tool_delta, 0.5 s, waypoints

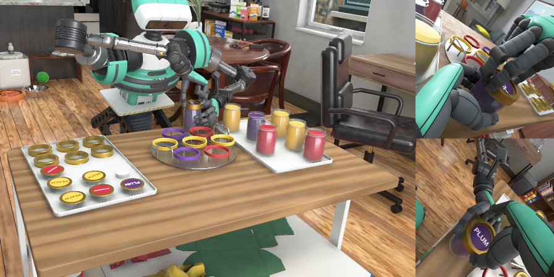R -26 475 1529, 2 100 0, 75 -1 66, 65, tips 16 6 124, 23 87 126, 6 86 125, -10 43 56, -22 42 51. L -26 526 1531, -85 24 -48, -49 1 87, 59, tips 15 -11 124, 21 -85 126, 4 -86 125, -12 -85 122, -28 -81 109. Base. Camera 580, 2 37 93, 100 -6 0

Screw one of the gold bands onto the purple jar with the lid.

R500501499500498586486t500516500i499492500m500492499r500499500l500500500 L500499499500500500486t500459489i499523497m500514498r500506500l500500500 B500500500
